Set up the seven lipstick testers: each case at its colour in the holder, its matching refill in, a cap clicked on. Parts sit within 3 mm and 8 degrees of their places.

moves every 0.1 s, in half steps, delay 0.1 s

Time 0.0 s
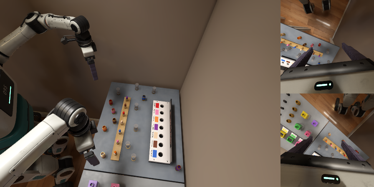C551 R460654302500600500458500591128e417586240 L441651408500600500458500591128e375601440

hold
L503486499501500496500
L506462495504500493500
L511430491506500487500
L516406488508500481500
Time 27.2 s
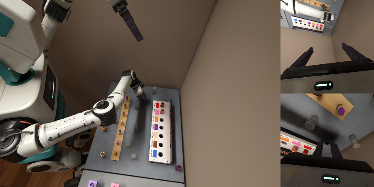C551 R519709406540591512470500595024e472630328 L501580395548586514472500596128e420571415

R500498498
R501484492500504500500
R505468481502508500500
R512462449500512500500
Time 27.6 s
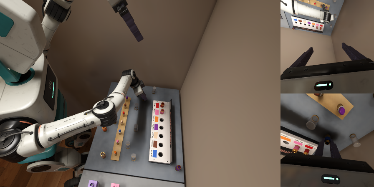C551 R520707405541591512472500596023e473629327 L501580395548587514472500596128e420571415

R519466416500516500500
R523474398500520500500
R524482392500522502500
R522488392498522502500e512476421
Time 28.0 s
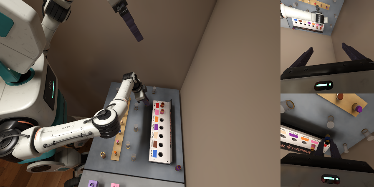C551 R523700390542590508483499598023e477623313 L501580395548586514472500596128e420571415

R523492390498520502500e508478422
R523496390500520502500e504484422
R525496390500522500500
R525494390498522500500
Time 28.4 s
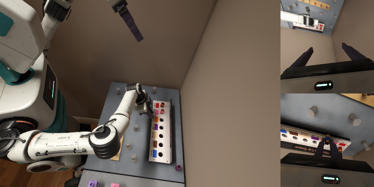C551 R529698363542591501500499600023e479618295 L501580395548586514472500596128e420571416

R524494392498520500500
R524496392500520502500
R525496390500522502500
R525496390498522500500
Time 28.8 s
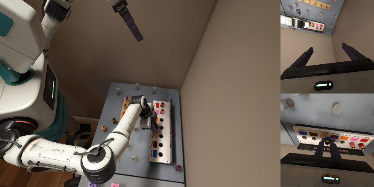C551 R534697339541591494516499599023e477617278 L501580395548586513472500596128e420571416

R522496394498520500500
R521498402500518500500
R519500412500518500500
R513506439498512500500
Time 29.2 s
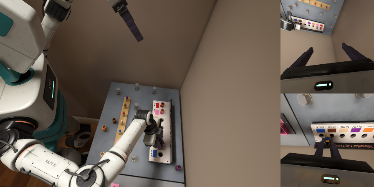C551 R539697316540591488531499595023e473618264 L501580395548586513472500596128e420571416

R507510469
R502508488500502500500
R500504498
hold
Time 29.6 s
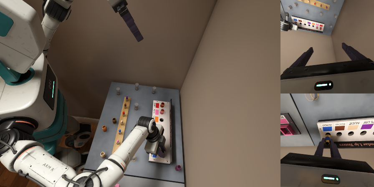C551 R540698310539591486535500594023e471619260 L501580395548586514472500596128e420571416

hold
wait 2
R500504500
R500510500
R500516500e501498504
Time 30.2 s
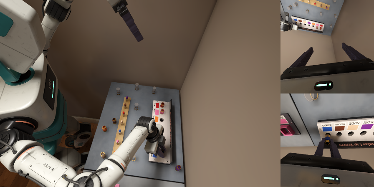C551 R540699310539591486535500594023e471619260 L501580395548586514472500596128e420571416

R500520500
R500520502
R500522500500500500515
hold
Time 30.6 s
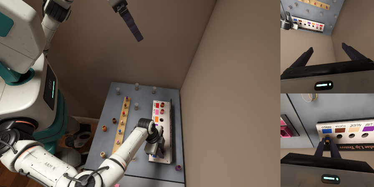C551 R540703310539591486535500594023e472620261 L501580395548587514472500596128e420571415

R500504500
hold
R500498500
R500480498500502500500
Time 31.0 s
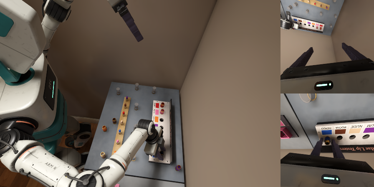C551 R540704310540591486535500594038e472621261 L501580395548586514472500596128e420571415

R502458498500506500500
R507436495500512500500
R516424488500516500500
R539446471500516500500
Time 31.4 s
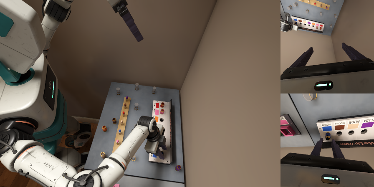C551 R541696309539591484539500592038e472617261 L501580395548586514472500596128e420571415

R557480456500516500500
R568512450500516500500
R570530452498516500500
R557542458498514500500
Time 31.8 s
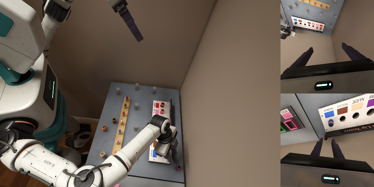C551 R552690301536591479550499586038e473617265 L501580395548586514472500596128e419571415

R543544470500510498500
R525538482500506498500
R511526494
R502514498
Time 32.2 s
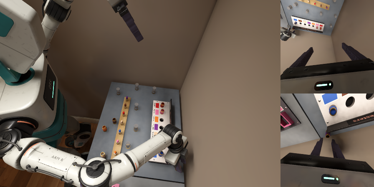C551 R562699294534591476557500582038e476623271 L501580395548586514472500596128e419571415

hold
R500500500
hold
R500502500
R500520500
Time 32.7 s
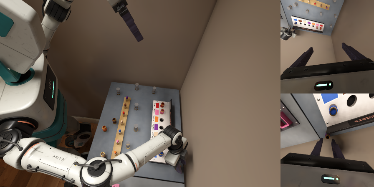C551 R562700294535591476557500582038e476624271 L501580395548586514472500596128e419571415

R498538500
R498540500
R500534500
R500518500
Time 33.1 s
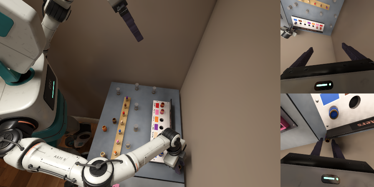C551 R562707294534591476557500582038e477627272 L501580395548587514472500596128e420571415

hold
hold
R500500500500500500462
hold
hold
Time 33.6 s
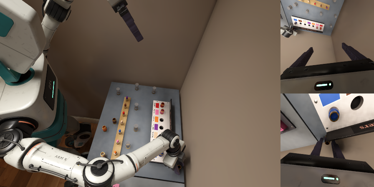C551 R562709294535591476557500582038e477628272 L501580395548586514472500596128e420571415

hold
hold
hold
R500496502
R500480502500502500500
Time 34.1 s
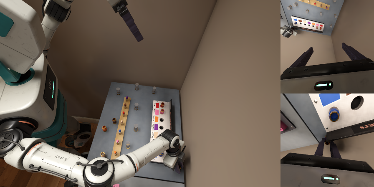C551 R562709294534591476557500582023e477628272 L501580395548586514472500596128e420571415

R499458504
R496432516500504500500
R489414531500506500500
R482420554e502454525
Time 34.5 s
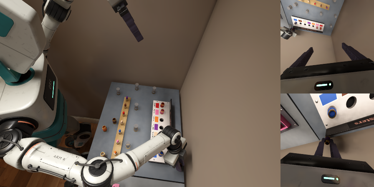C551 R562700295534591476559500581023e477624272 L501580395548587514472500596128e420571415

R475436575498506500500
R470460589498506500500
R469482600500506502500
R468498602500506502500
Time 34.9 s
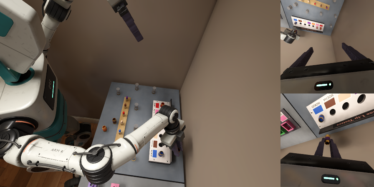C551 R556686311534590474562500578023e477616280 L501580395548586514472500596128e420571416

R466508602500506500500
R466516602
R469524598502504500500
R473536585502506500500
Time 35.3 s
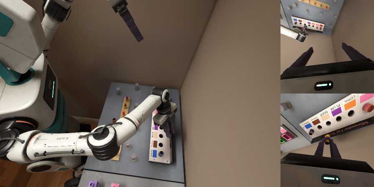C551 R549687333532590472565500576023e479617296 L501580395548587514472500596128e420571416

R478546567
R488542539500502498500
R496532514
R500518502
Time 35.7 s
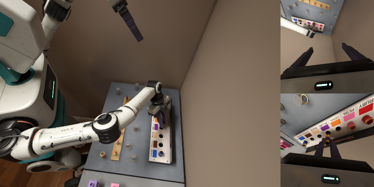C551 R545696348531590471568500574023e478622308 L501580395548586514472500596128e420571416

hold
hold
R500504500
R498510498
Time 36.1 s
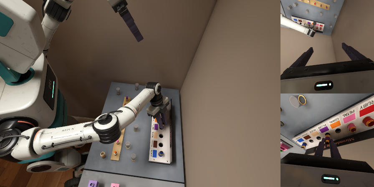C551 R544698348532591472568499574023e478623308 L501580395548586514472500596128e420571416

R498516498
R500520500
R500522500
R500520500500500500515
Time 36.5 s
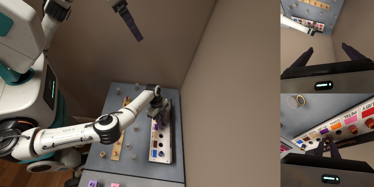C551 R544701348532591472568500574023e479625309 L501580395548586514472500596128e420571416

R500512500
hold
hold
R500496500500502500500
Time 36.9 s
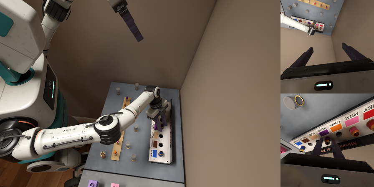C551 R544704348532591472568500574038e479626309 L501580395548586514472500596128e420571416

R500476500500506502500
R498448500500510500500
R494420497500516500500
R489406492500520500500
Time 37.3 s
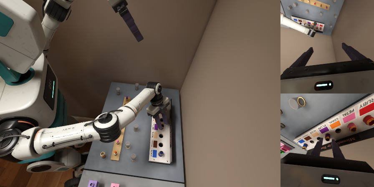C551 R544696348530591470572500570038e478624310 L501580395548587514472500596128e420571416

R468422483500522500500
R443448473500522500500
R423482460500522502500
R408510454500522502500
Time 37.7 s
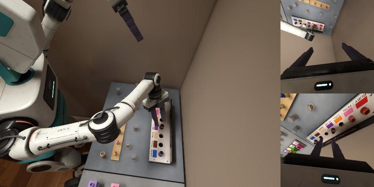C551 R535682343525591466582499557038e478614305 L501580395548587514472500596128e420571416

R402524451498522502500e499486429
R402524451498522502500e497490439
R402524451500522502500e496496443
R402524451500524502500e494500445
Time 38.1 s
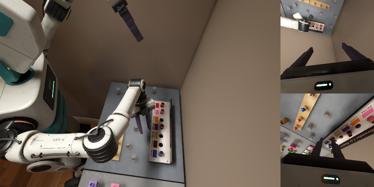C551 R514686333519590462590499543038e478611290 L501580395548586514472500596128e420571416

R400524451500524502500e494502448
R400526453500522502500e493506452
R400524453500522502500e492508456
R400524451499524504500e492510460
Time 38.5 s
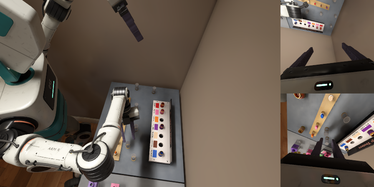C551 R493691323513591460596499528038e476611279 L501580395548586514472500596128e420571416

R400524451499524504500e492512462
R402526453500522502500e492512462
R410526456500520502500e491510466
R423524462500518502500
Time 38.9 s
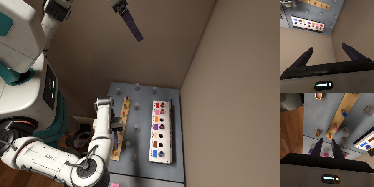C551 R472696312506591458599499512038e474613270 L501580395548586514472500596128e420571416

R449522476500512502500
R472520488500506502500
R488512496
hold
